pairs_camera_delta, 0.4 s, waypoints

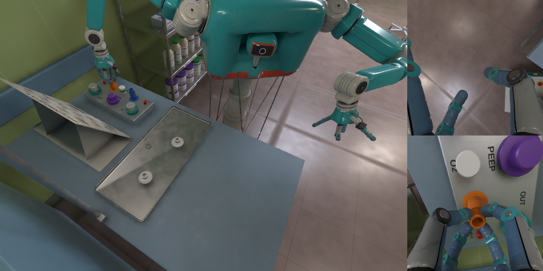R -464 -283 970, -5 63 78, -99 4 -10, 19, tips 0 -15 123, 20 0 124, 0 18 124, -14 0 122. L 533 -7 752, 28 74 61, -66 61 -43, 36, tips 0 25 124, 96 0 108, 0 -24 123, -96 0 108. Base. Camera 1578, 3 -59 -81

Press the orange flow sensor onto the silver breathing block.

R: position x=+0 y=+0 z=+0 grip=+19 thumb thumb_x=+0 thumb_y=-11 thumb_z=+0 index index_x=+7 index_y=+0 index_z=-1 middle middle_x=+0 middle_y=+8 middle_z=-1 ring ring_x=-10 ring_y=+0 ring_z=+1 | L: position x=+0 y=+0 z=+0 grip=+1 index index_x=-1 index_y=+0 index_z=+0 middle middle_x=+0 middle_y=-1 middle_z=+0 | base forward=+0 left=+0 turn_left=+0.0
